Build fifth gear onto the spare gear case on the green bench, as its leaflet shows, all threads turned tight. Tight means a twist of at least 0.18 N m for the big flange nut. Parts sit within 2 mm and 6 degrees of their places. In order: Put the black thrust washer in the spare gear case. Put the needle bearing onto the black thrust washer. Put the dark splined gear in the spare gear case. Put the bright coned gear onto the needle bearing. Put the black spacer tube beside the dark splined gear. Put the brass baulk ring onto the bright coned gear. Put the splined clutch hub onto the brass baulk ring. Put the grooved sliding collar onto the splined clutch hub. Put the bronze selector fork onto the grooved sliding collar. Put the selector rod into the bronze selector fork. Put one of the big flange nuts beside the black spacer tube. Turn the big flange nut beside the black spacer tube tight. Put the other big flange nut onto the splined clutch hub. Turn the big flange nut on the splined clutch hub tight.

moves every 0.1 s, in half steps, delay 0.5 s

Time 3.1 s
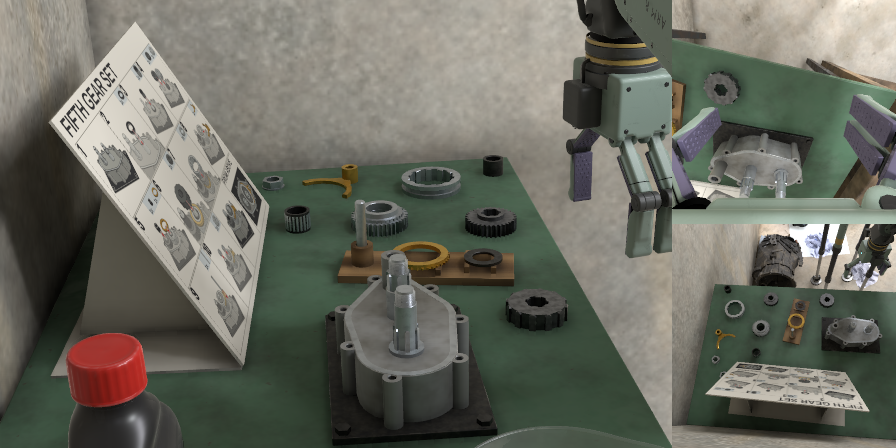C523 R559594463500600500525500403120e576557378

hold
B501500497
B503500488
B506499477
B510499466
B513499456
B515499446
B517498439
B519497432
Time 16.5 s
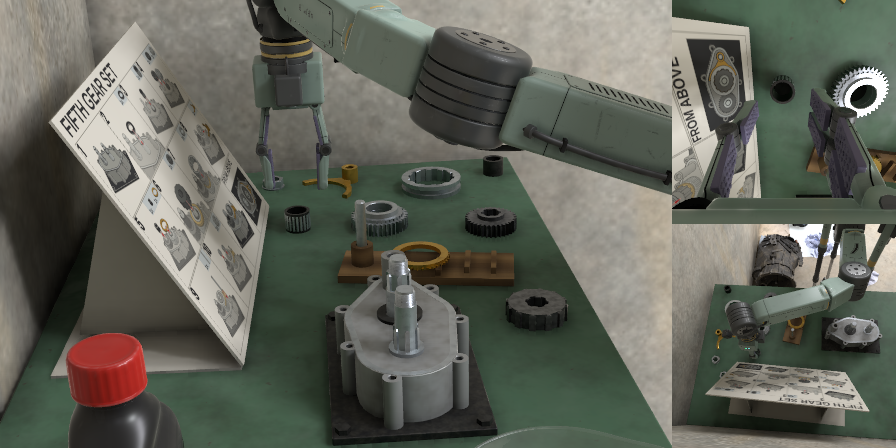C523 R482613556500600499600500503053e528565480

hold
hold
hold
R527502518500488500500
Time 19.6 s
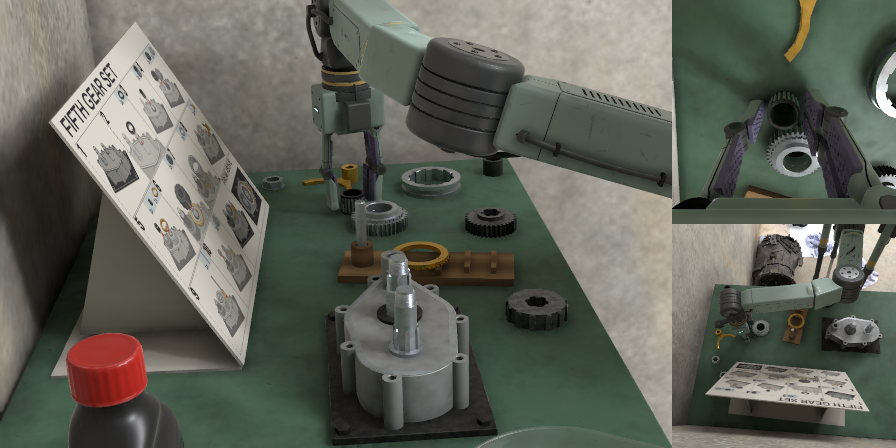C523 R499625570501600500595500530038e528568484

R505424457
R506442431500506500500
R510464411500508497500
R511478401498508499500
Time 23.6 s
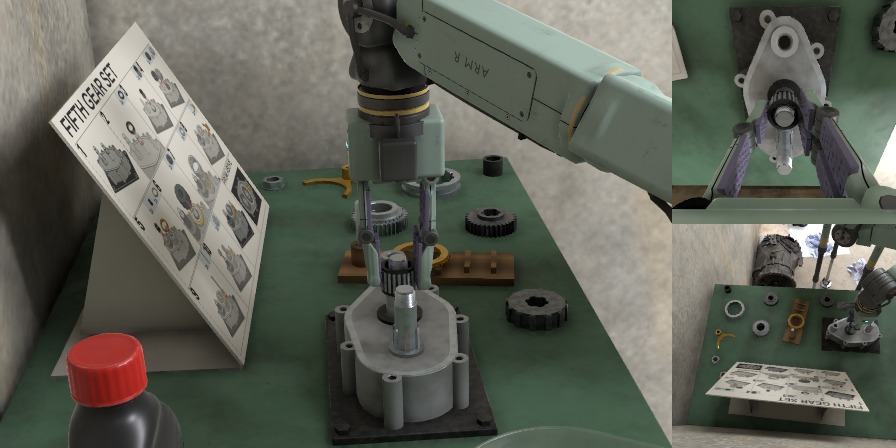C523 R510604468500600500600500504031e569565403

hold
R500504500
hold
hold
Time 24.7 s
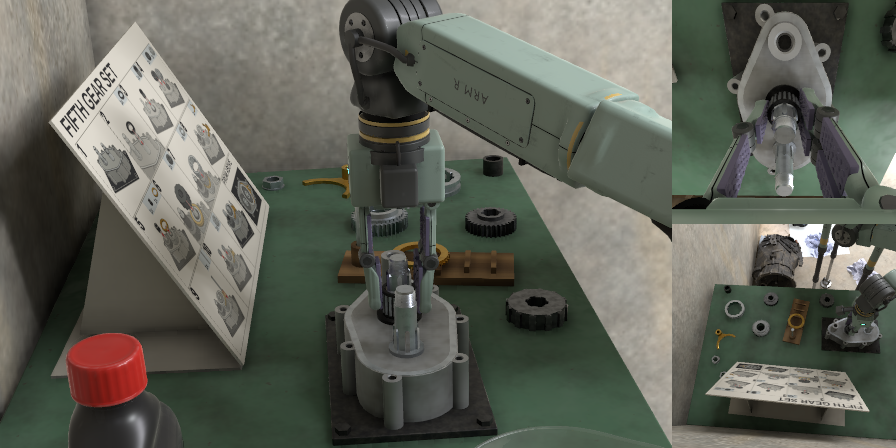C523 R510610468500600500600500504032e569568402

R505466534
R509466560500504500500
R512488584500508500500
R516504598500510500500
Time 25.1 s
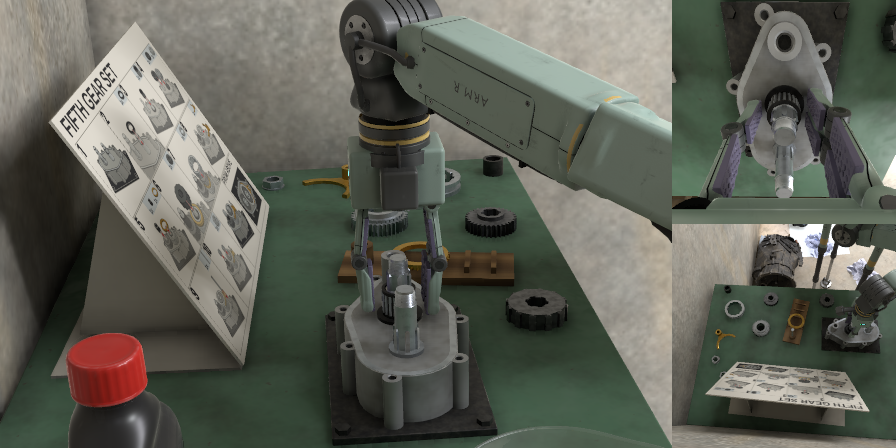C523 R510610468500600500600500504046e569568402

R516510601500508500500
R521510602500508500500
R525510600500508500500
R531510600503510500500
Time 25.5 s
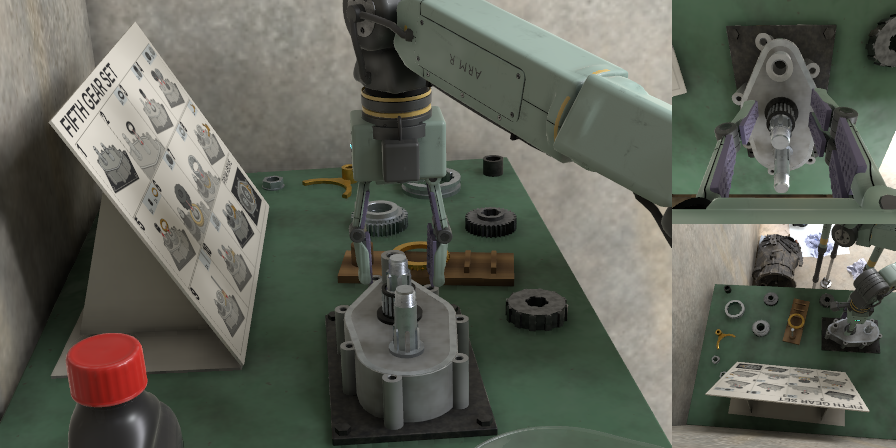C523 R511605476500600500600500502058e565564406

R536508596503510500500
R540508592502508501500e454502563
R544510590500508500500e450514568
R550510590501510498500e456510570
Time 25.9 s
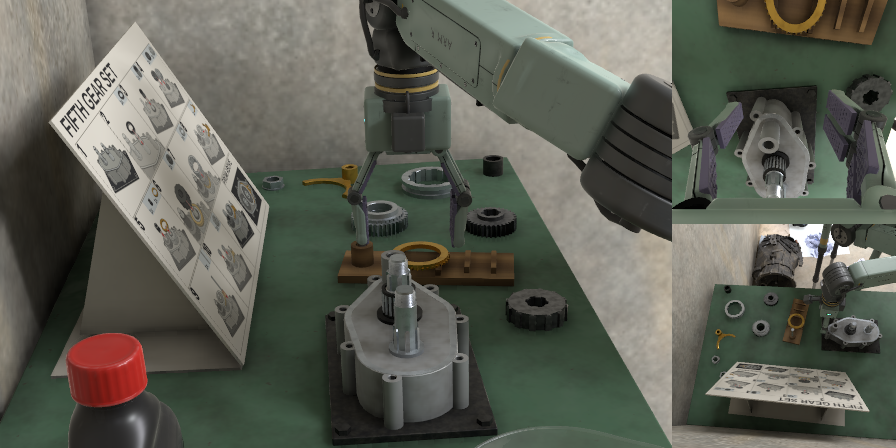C523 R515607497500600499600500495084e554561417

R553508585501508498500
R558508583502508501500
R558510583502508501500e464520582
R550516571501508498500e466530574
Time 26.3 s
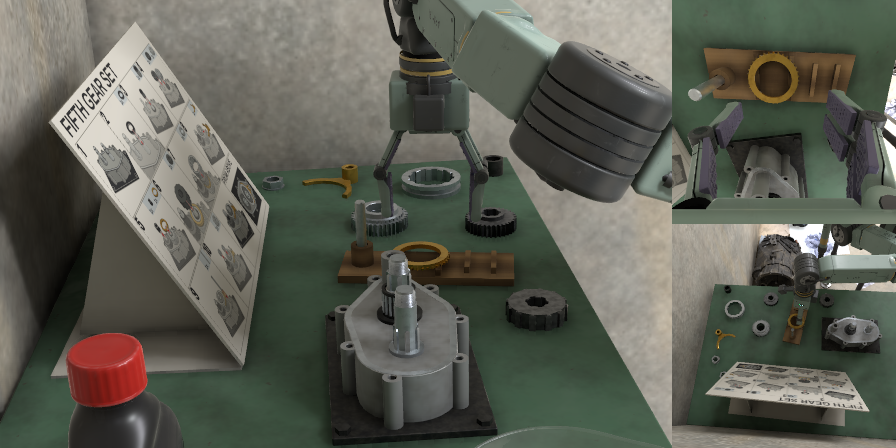C523 R523608519499600500599501489084e544559431

R535528551501506498500e479522553
R519530527
R507524511
R499516502
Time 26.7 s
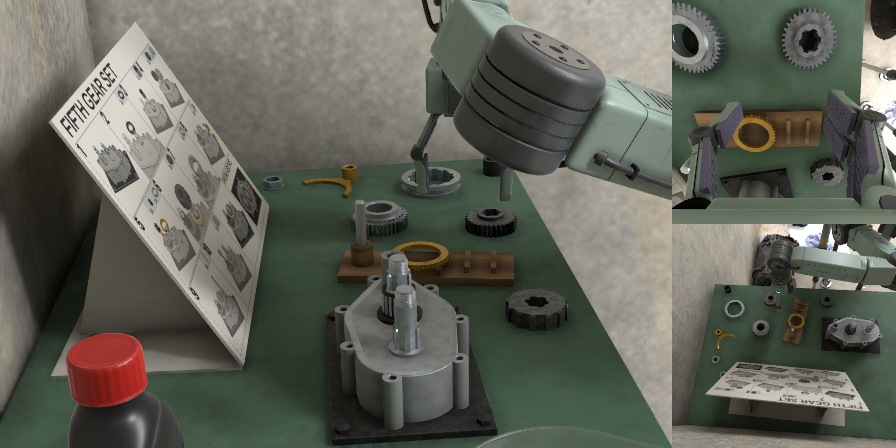C523 R535611538500600500598500482084e536558448

R498508499
R500504500
hold
R500500500
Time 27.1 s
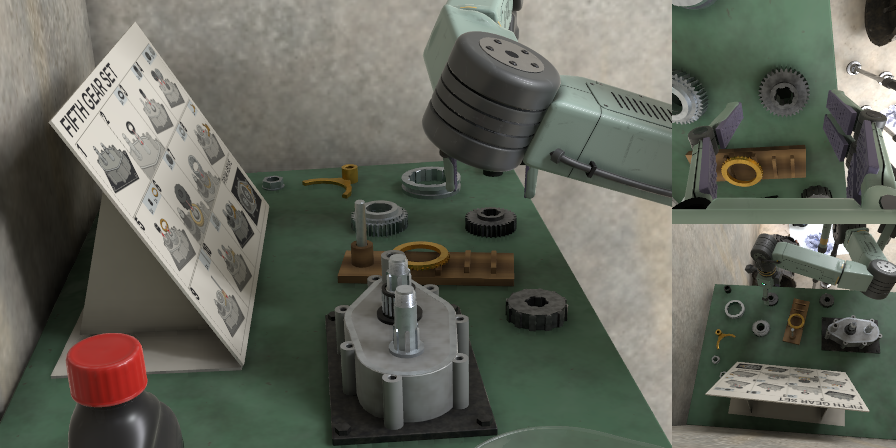C523 R543616550500600500598500478084e530563461

hold
hold
R500520500
R500540500
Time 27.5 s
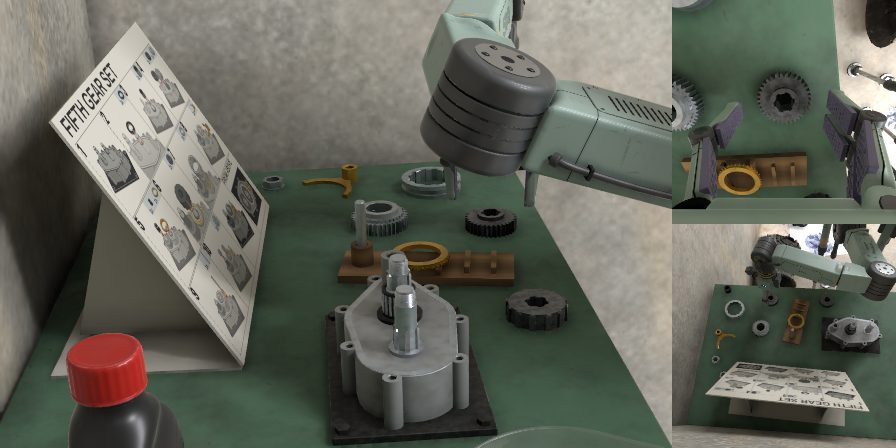C523 R543618550500600500598500478084e530564461

R500538500
R500524500500500500471
R500514500
hold
R500502500
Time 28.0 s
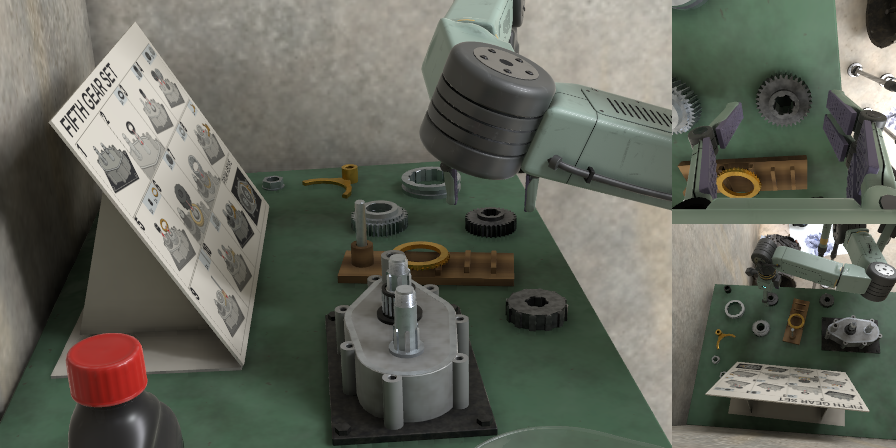C523 R543621550500600500598500478084e530565461

hold
hold
R495464485500498500500
R490430465500496500500
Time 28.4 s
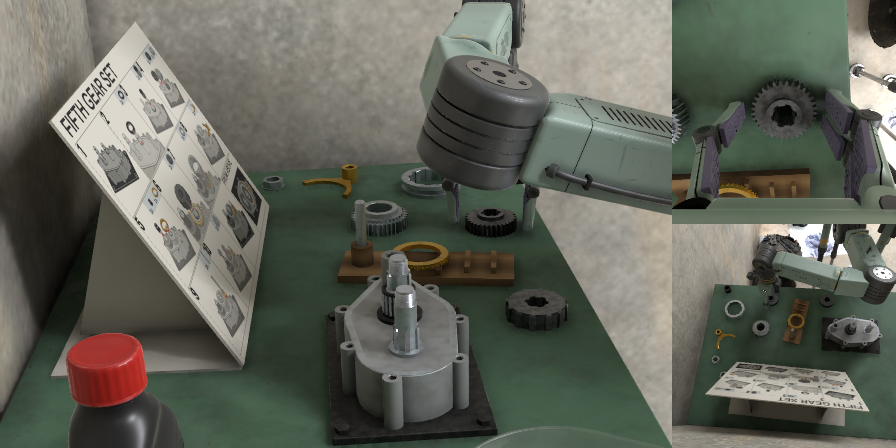C523 R543626550500600500598500478077e529567461

R481428436500490500500
R472450413500484500500
R467464400500482500500
R465466396500482500500
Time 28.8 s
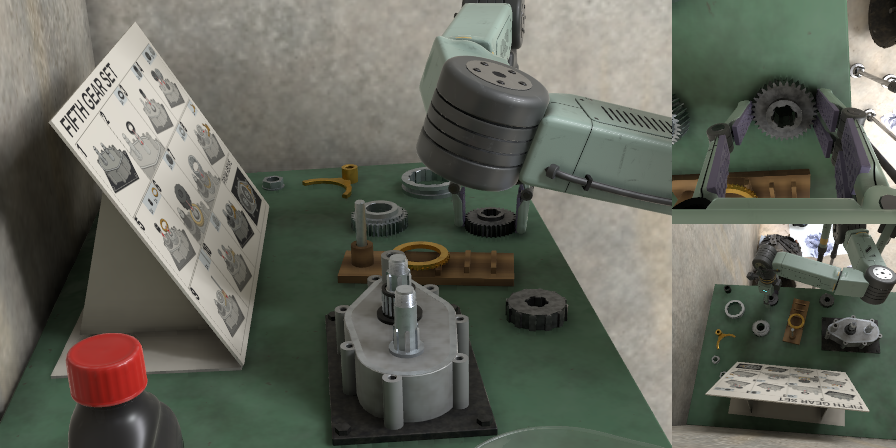C523 R543626550500600500598500478064e529567461

R465468399498484499500
R466468398498482499500
R467468400500482500500
R466466398499482502500
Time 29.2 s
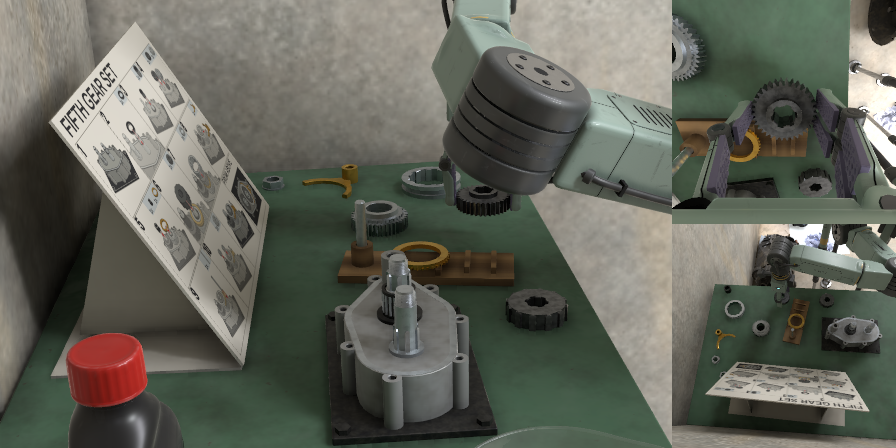C523 R538612535500600501599500487064e534563447

R466466398497482500500
R467468400498482499500e568480445
R465466399498482499500e573474449
R466464398499484502500e560490457
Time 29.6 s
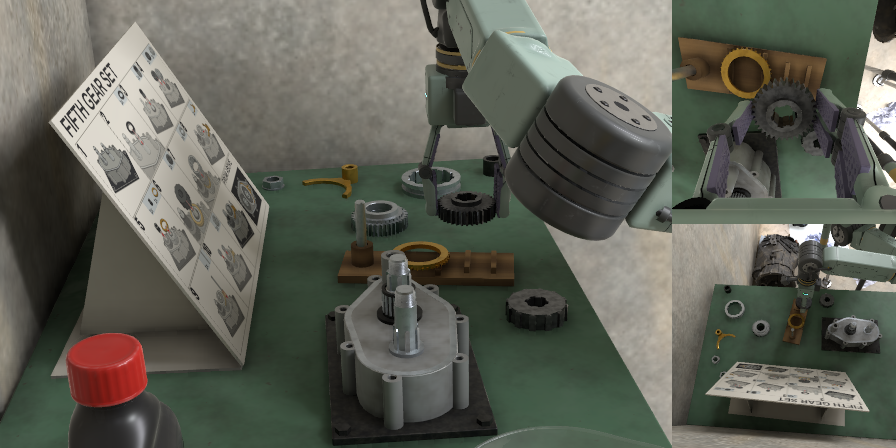C523 R530606512500600501600500500064e544564427

R467468400499484502500e551496465
R465468399500482500500e560476473
R467468400498482499500e557472480
R467472403499482502500e540488484
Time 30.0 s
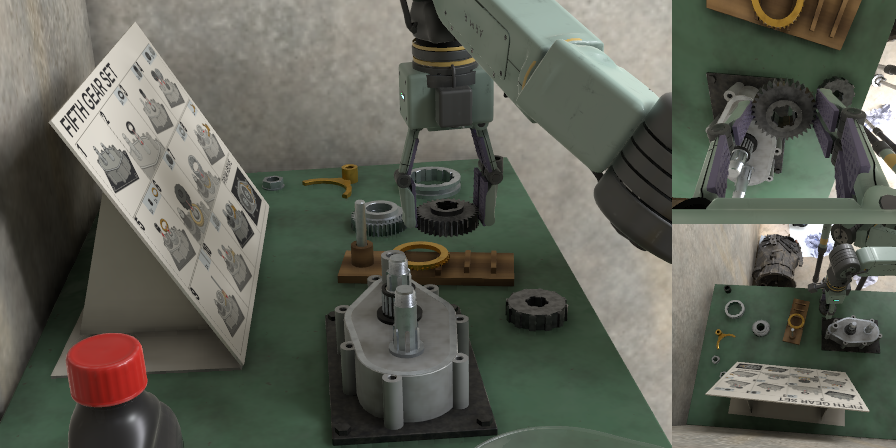C523 R523599490500600501599500514064e557564412

R474496423499486502500e526508482
R482522448499490502500e514520483
R491530474e506518490
R495526490e502512494
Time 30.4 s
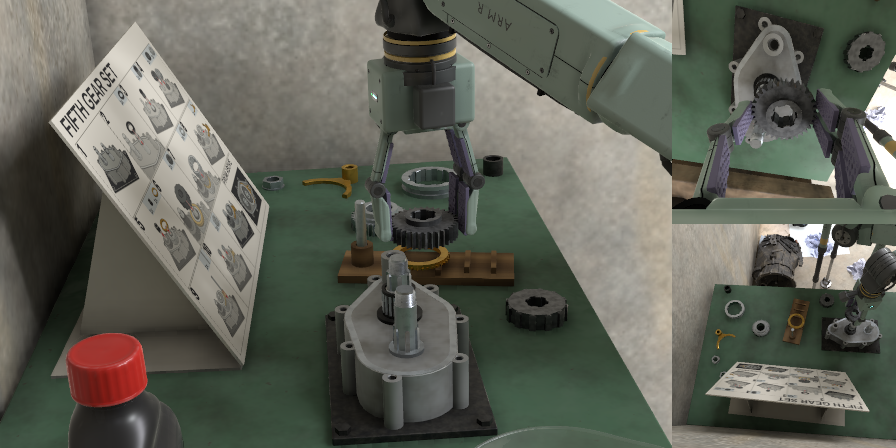C523 R515592467500600501596499527064e571561404

R498514499
hold
hold
hold
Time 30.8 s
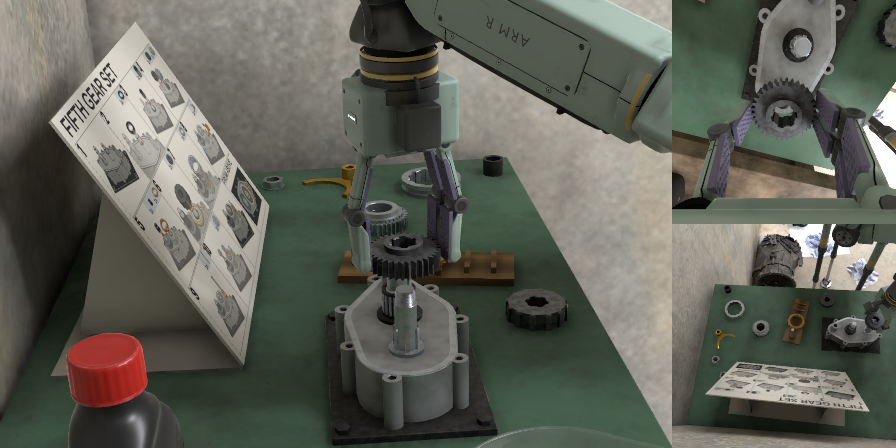C523 R510593452500600501593500536064e578562400

R502504501
R504510501500500497500
R504516501
R502518501
R500520500
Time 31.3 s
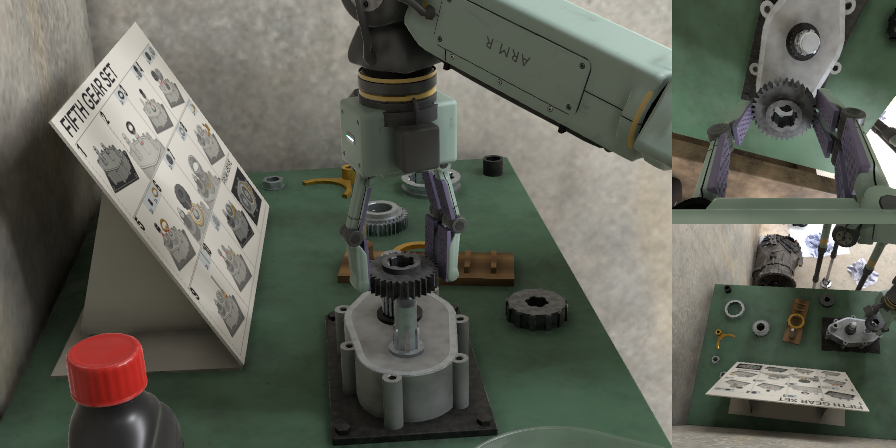C523 R510596452499600500593501536064e578563399

R500522500
R500524500
R500524500
R500522503e507502495
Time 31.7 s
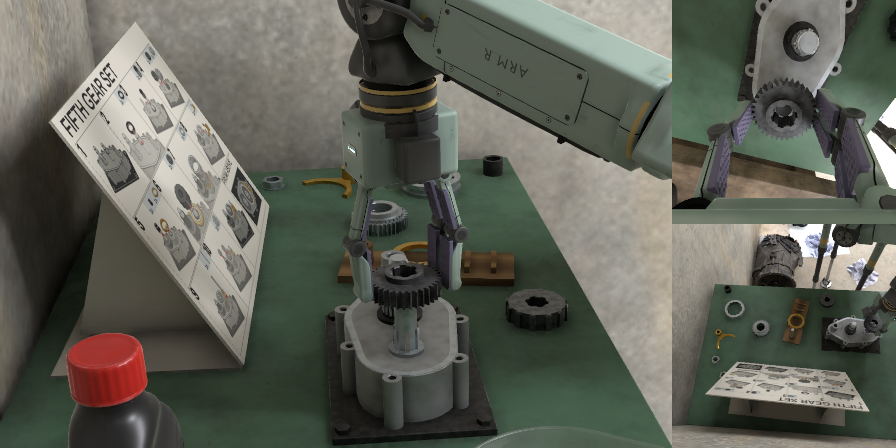C523 R511599452501600500593499536064e578565398

R500522503e510492498
R499520502e511488499
R500520500e508492499
R500516500e507496498
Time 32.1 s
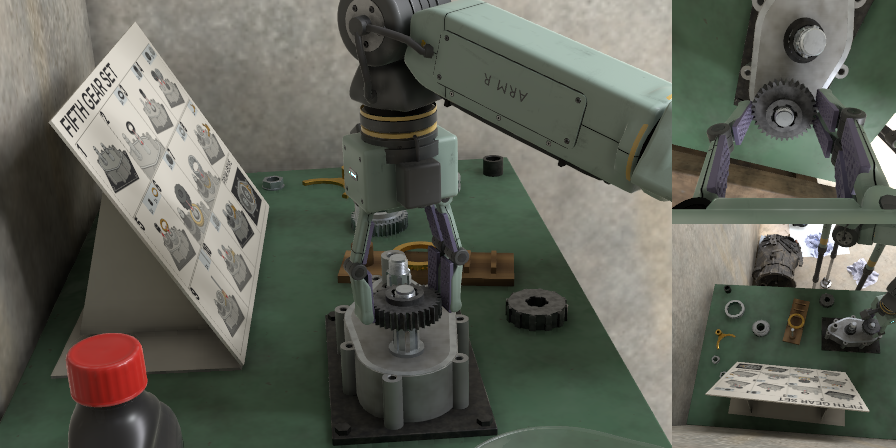C523 R511604452501600500593499536064e578567397

R500512500
hold
R500502500
hold
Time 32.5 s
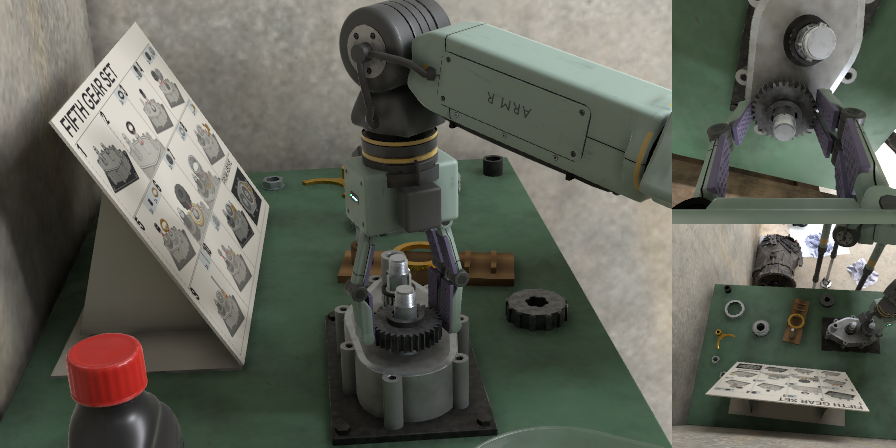C523 R511609452500600500593500536064e580567397

hold
R500504500500500500514
hold
hold
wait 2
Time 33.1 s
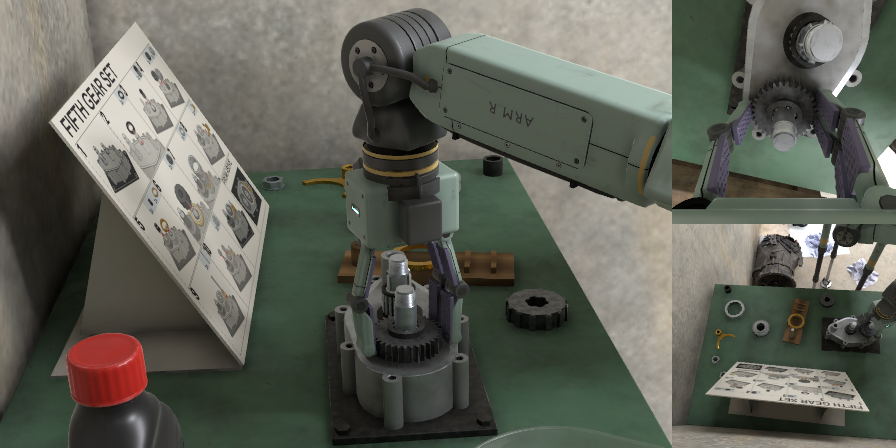C523 R511611452500600500593500536064e581566397

hold
R498486514500500500516
R499462538
R498460567
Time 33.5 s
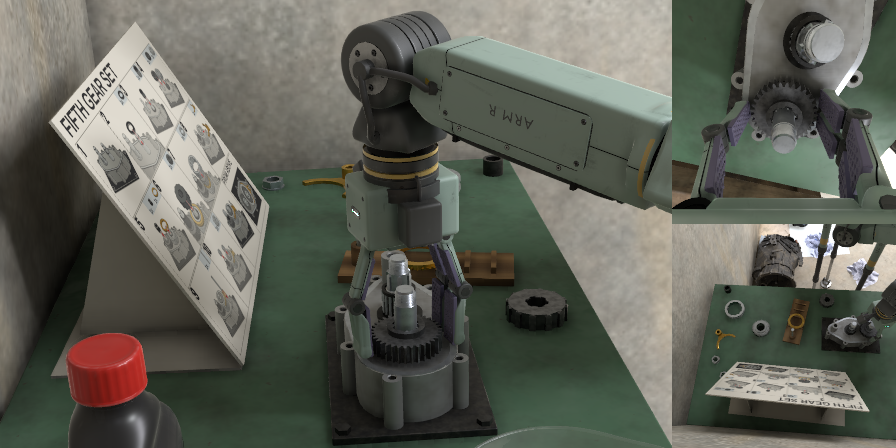C523 R511612452500600500593500536074e581567397

R499480591500502500500
R497496605
R497502608500502500500
R497500608
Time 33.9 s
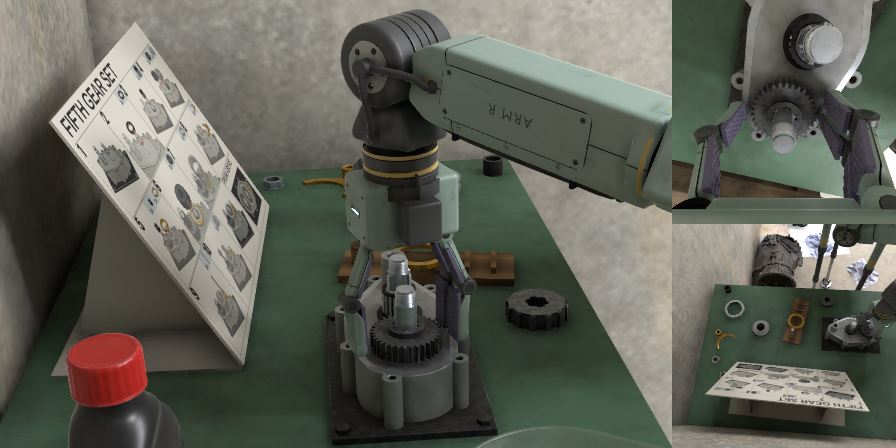C523 R511611453500600500593500536081e580566397

R497500611502502501500e429498558
R497500611502504501500e424514561
R497500608e432506568
R497500608501502498500
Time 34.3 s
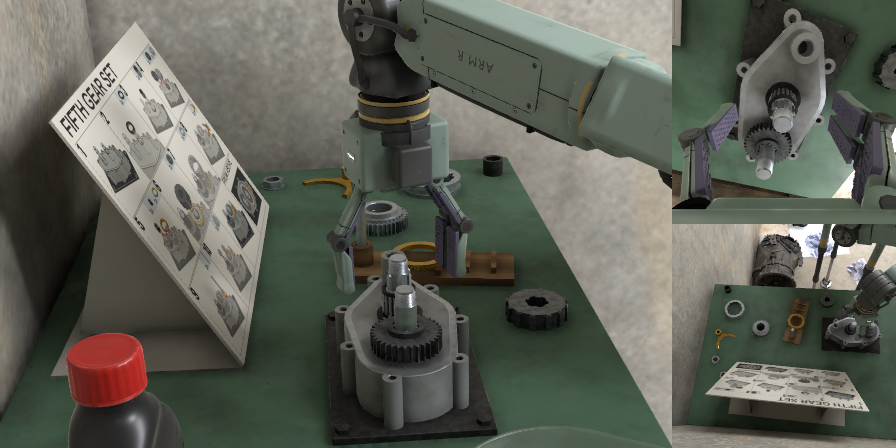C523 R510605472500600500594500535094e569560405

R497500608
R497500611502502501500
R497500608e446518588
R497498608502502501500e448526592
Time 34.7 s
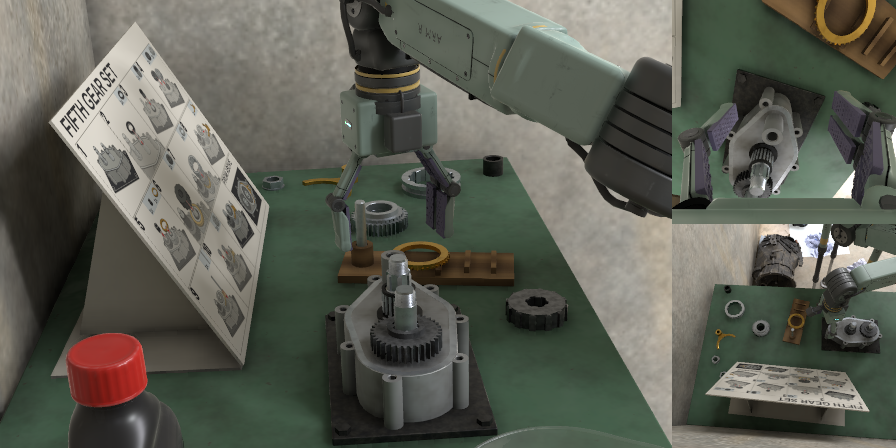C523 R510606496500600500594500533094e554559418

R496500607502504501500
R497506608
R497518602502502501500
R497534584
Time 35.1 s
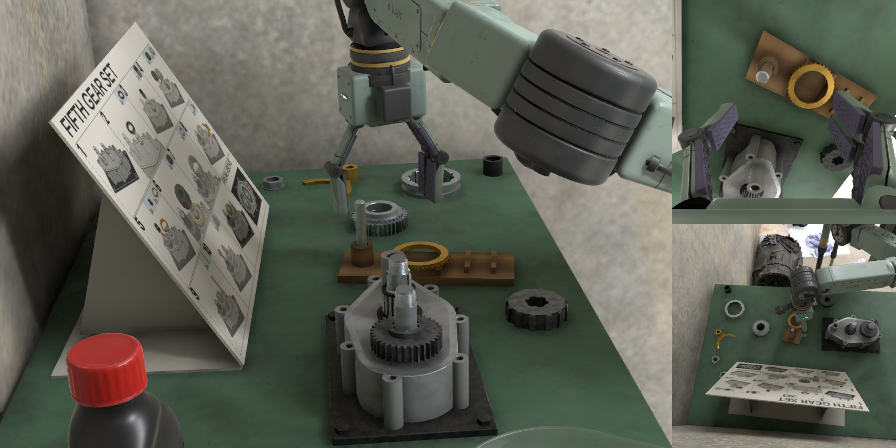C523 R509606520501600499595499532094e541556437

R498548548
R497546519
R499534504
R500520500
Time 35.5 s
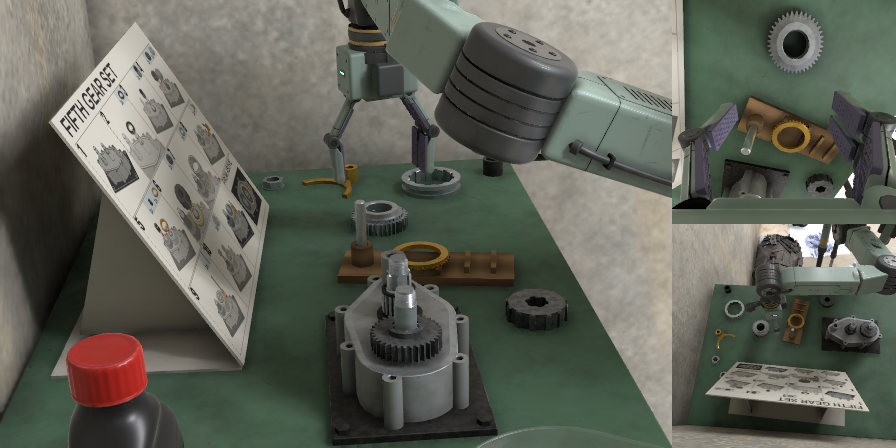C523 R509606544500600500595500530094e532560458

R498512499
hold
hold
hold
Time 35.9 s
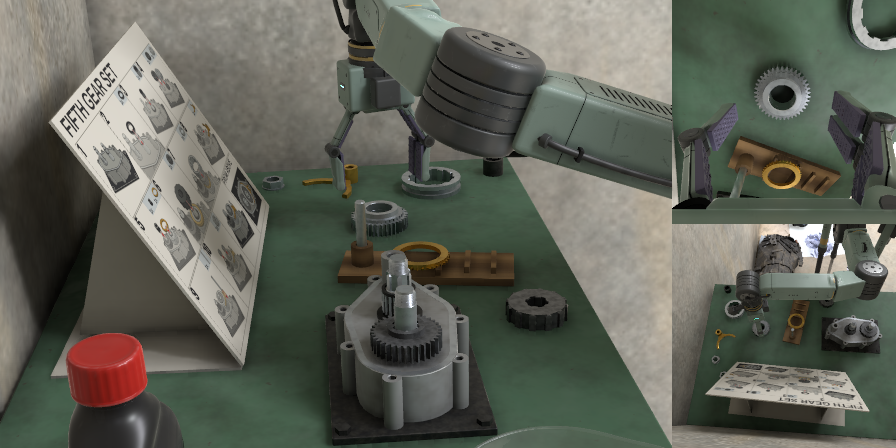C523 R508615556500600500596500530094e529563469

R500518500
R500536497
R500538497
R498528499
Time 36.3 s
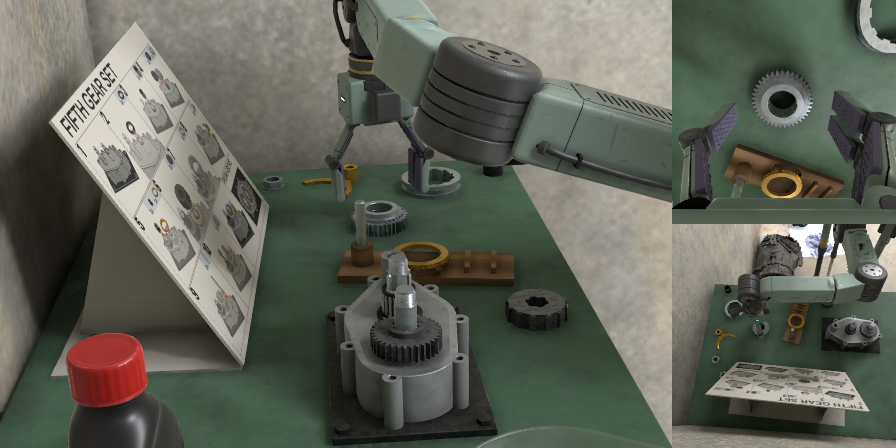C523 R508618556500600500596500530094e529565468

R500518500
R500510500500500500471
R500506500
hold
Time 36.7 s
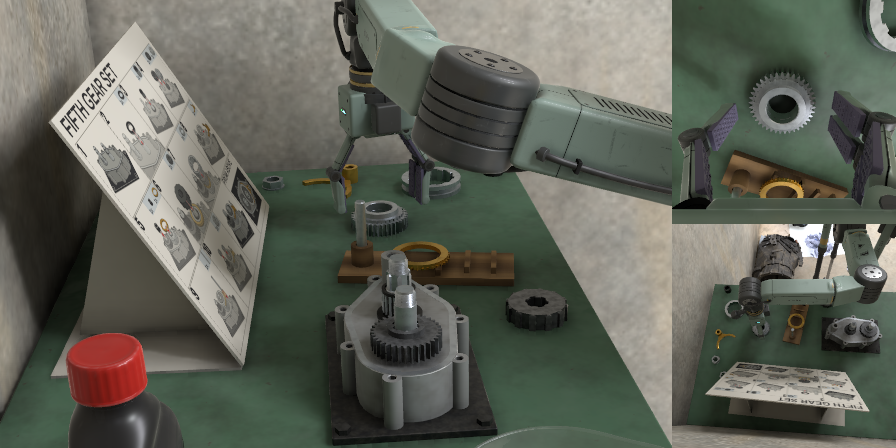C523 R508623556500600500596500529094e528566468

R500502500
hold
hold
hold
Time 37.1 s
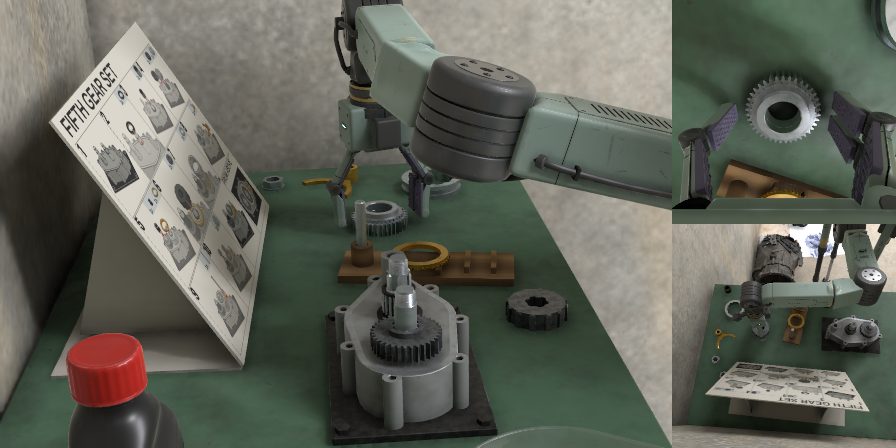C523 R508626556500600500596500530093e527569467

R502462501
R500424500
R501404493
R501406480500502500500
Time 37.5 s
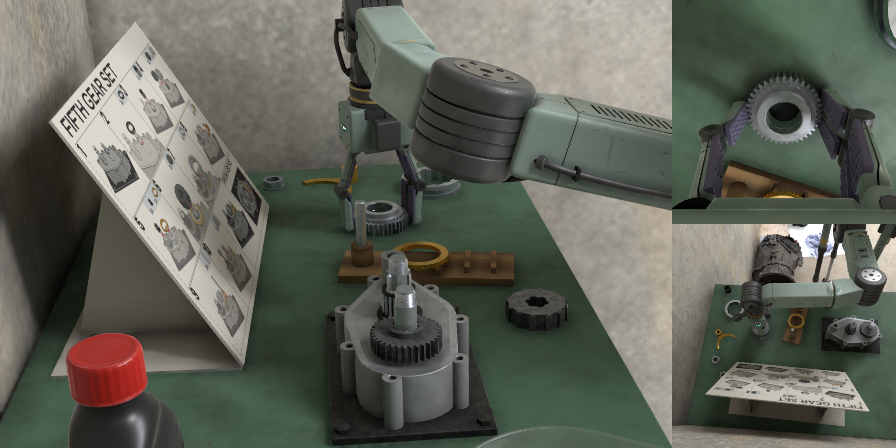C523 R508627556500600500596500530073e527569467

R501422453500504500500
R501442428500508500500
R503464408500510500500
R502480399498510499500
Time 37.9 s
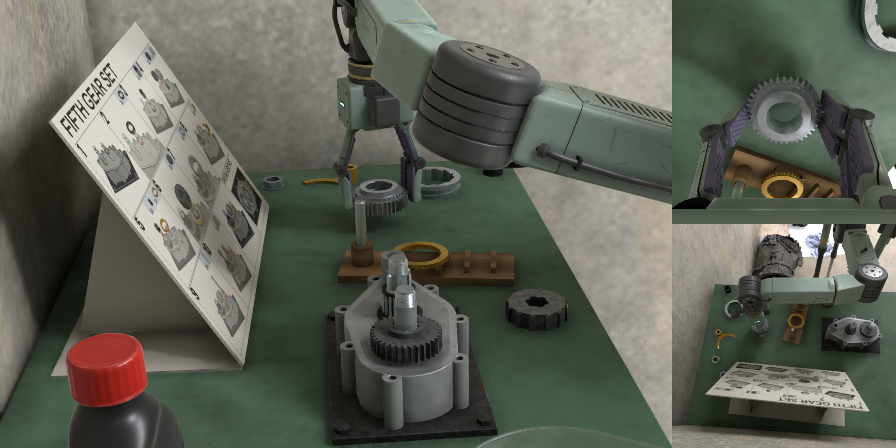C523 R508617556500600500596500529073e528565468

R502486396498510499500
R503486398498510499500
R503486395498510499500
R502488396500510500500
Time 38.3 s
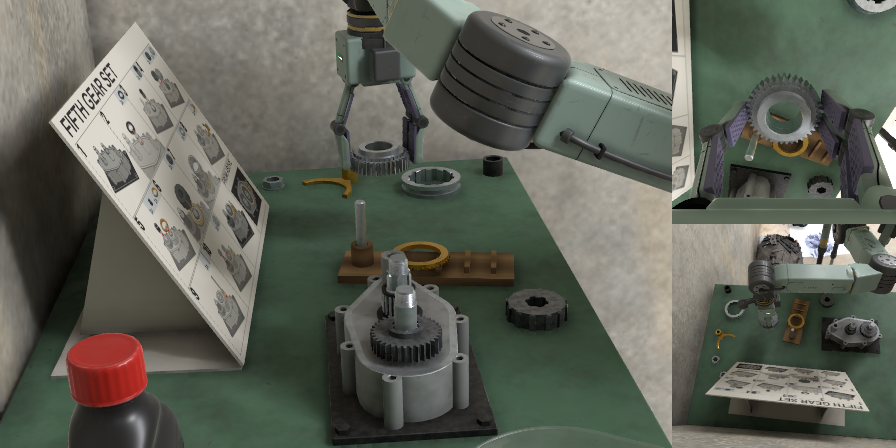C523 R508602544500600501597500525073e532558460

R502488396500512500500
R502486393498512499500
R500486398498510499500
R500486398498510499500e562492437
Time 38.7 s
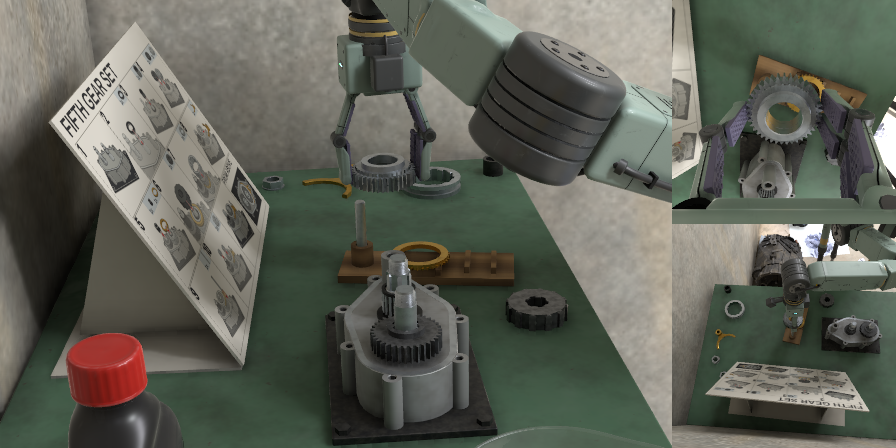C523 R509599521500600500598500517073e539559440

R502486396498510499500e568488439
R505484399499510502500e560504446
R503490413499508502500e550506456
R500496432498506499500e552484470
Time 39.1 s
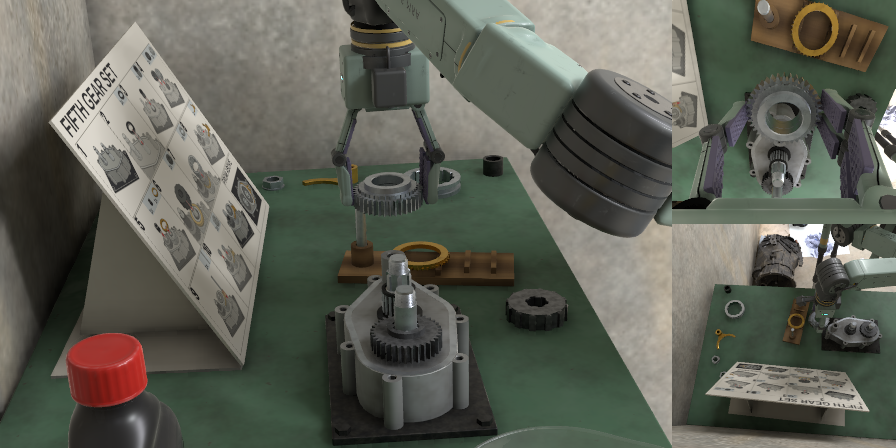C523 R509596498500600501600500509073e548562423

R500504460498504499500e534484485
R500510484500502500500e515498492
R500508497
R500502500
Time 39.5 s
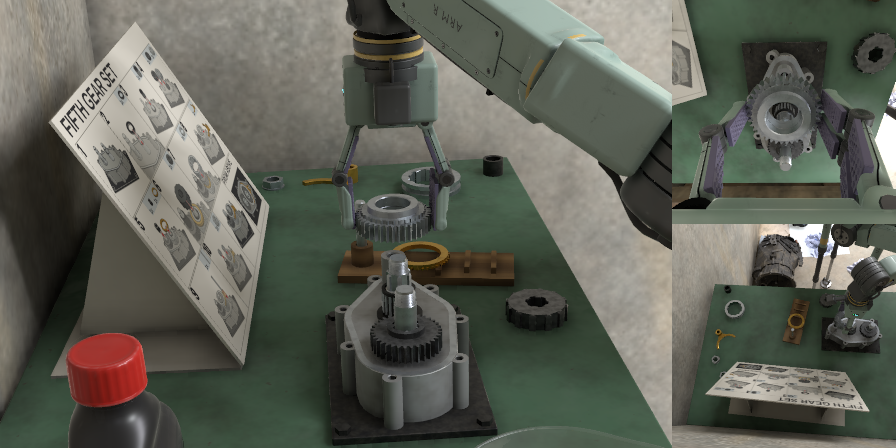C523 R510594476499600500600501501073e561563410

hold
hold
hold
R501502498
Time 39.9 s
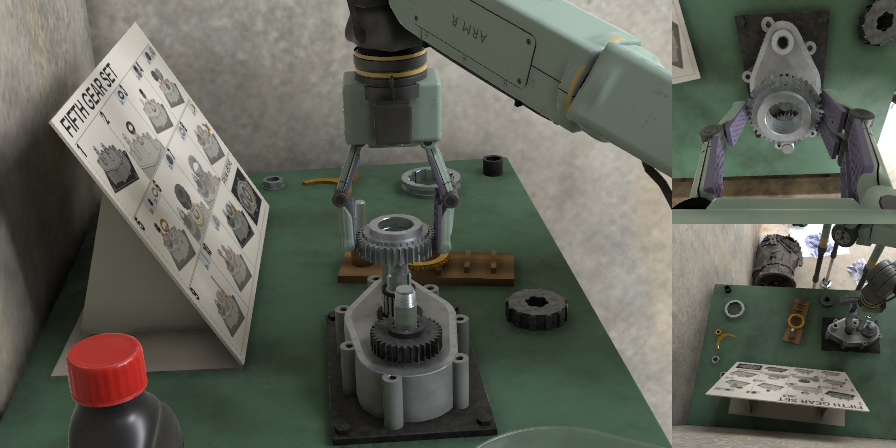C523 R510596468500600500600500499073e569561405

R503508500
R503514500
R502520501
R500522500
R501520498
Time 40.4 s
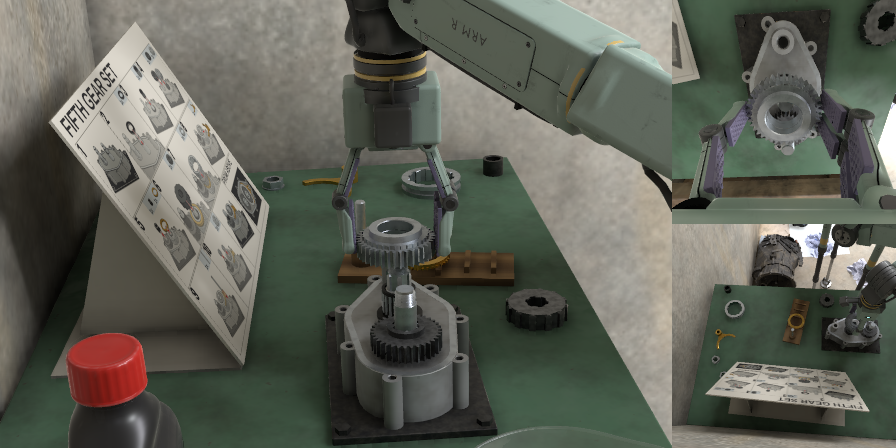C523 R510596468500600500600500499073e569562405

R501520498
R500520500
R500520500
R500520500
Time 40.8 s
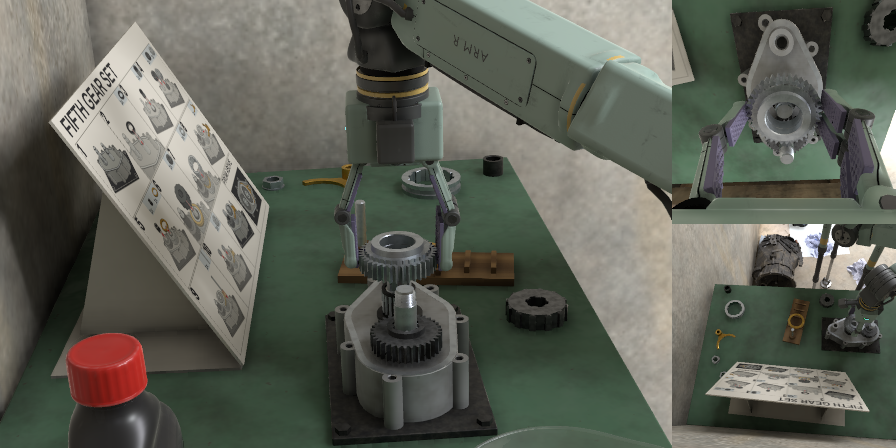C523 R510600468500600500600500499073e569563404

R500522500
R500520500
R500514500
R500508500
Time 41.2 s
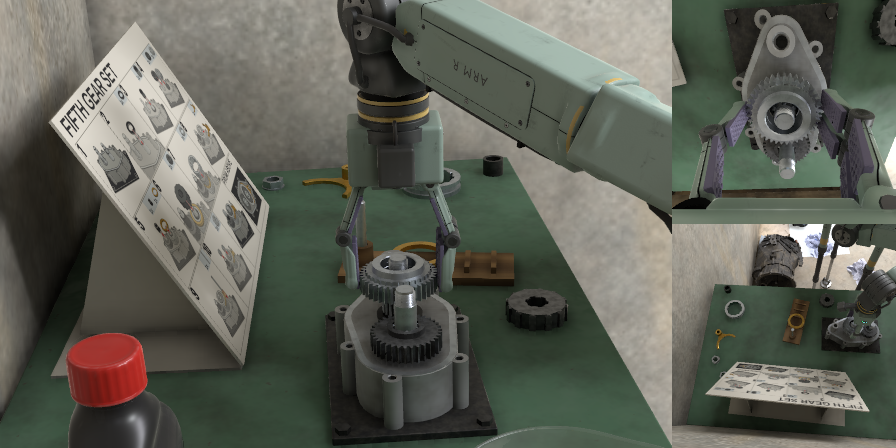C523 R510606468500600500600500499073e569566403

R500504500
hold
hold
R500504500500498500514
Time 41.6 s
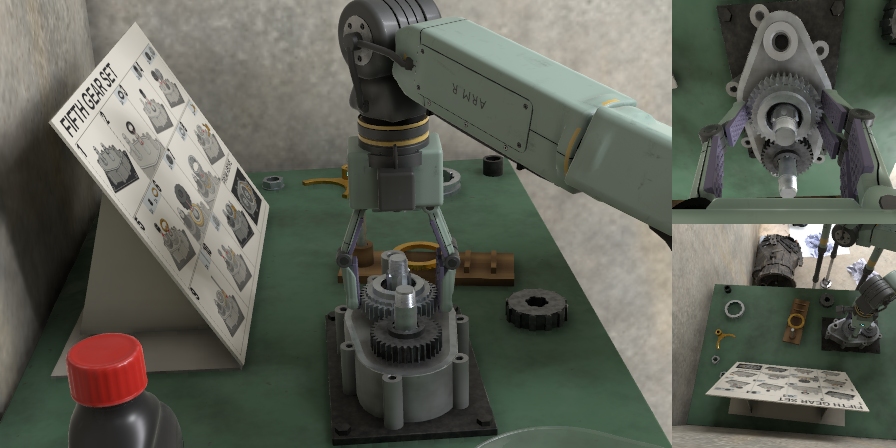C523 R510611468500600500600500499073e569569402

hold
R500502500500500500500
hold
hold
hold
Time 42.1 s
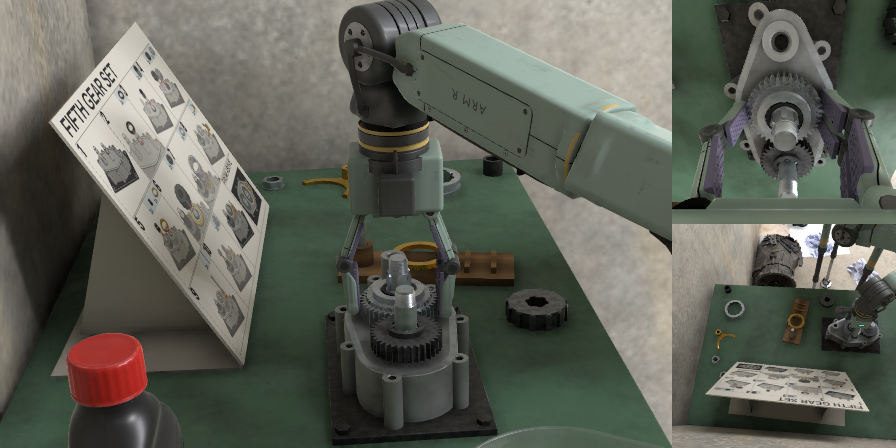C523 R510612468500600500600500499073e569569402

R500480500
R500442500
R503416505
R505410515
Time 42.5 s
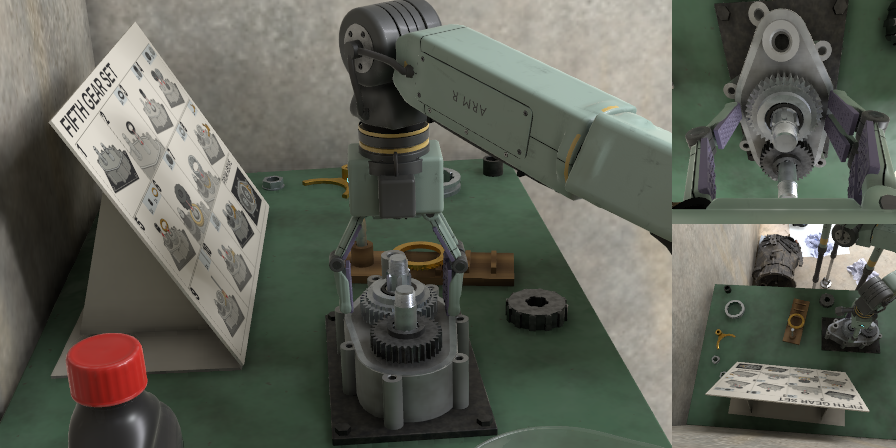C523 R510612468500600500600500499087e569569402

R512430539500506500462
R521460571500516500500
R529488593498524499500
R531506603498524499500
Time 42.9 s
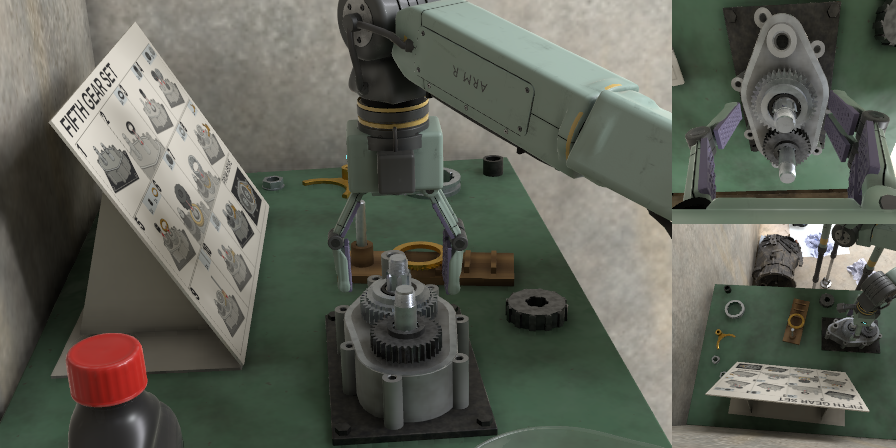C523 R510604468500600500600500499087e569567403

R531516603500522500500
R531518600502522501500
R532518604503524500500e455486556
R531518600501522498500
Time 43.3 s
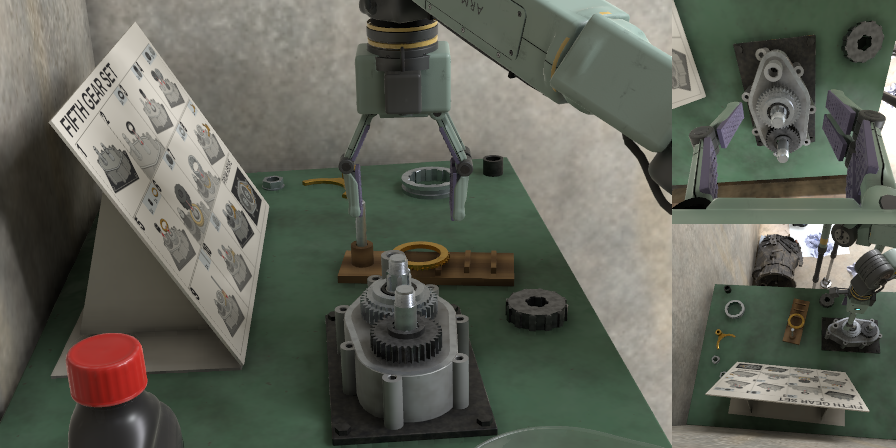C523 R514591480500600500600500491080e565558409

R532518601500522500500
R531516603502522501500e443512575
R531516600503522500500e440528580
R531518600501522498500e449518588
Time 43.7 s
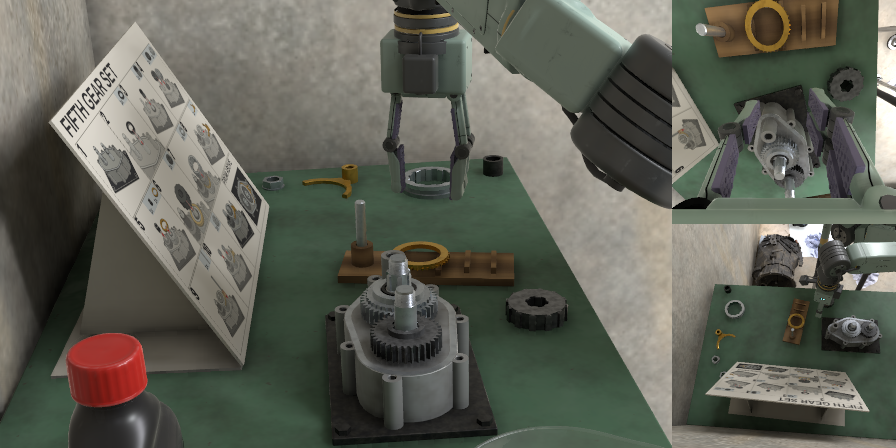C523 R521594502500600500596500474049e555556420

R531516600500522500500
R532516604502524501500
R529516601503522500500
R531518603503522500500
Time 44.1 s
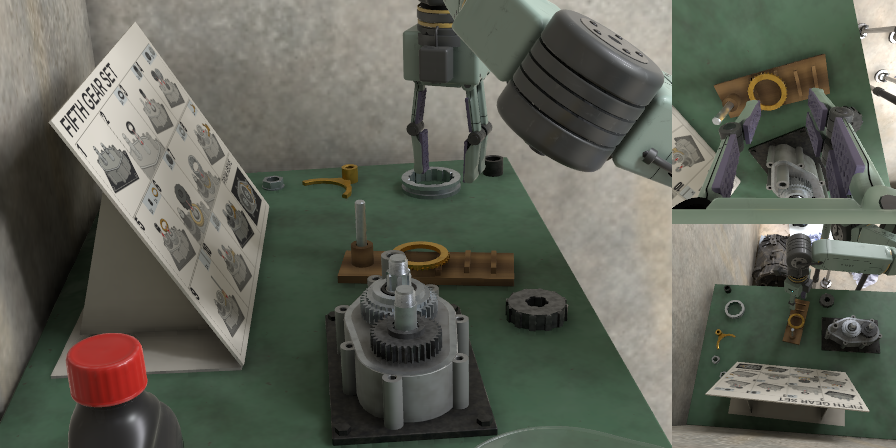C523 R528598525500600499590500457049e544554435

R531516600502522501500
R531516600502522501500
R531516600503522500500
R529516601503522500500
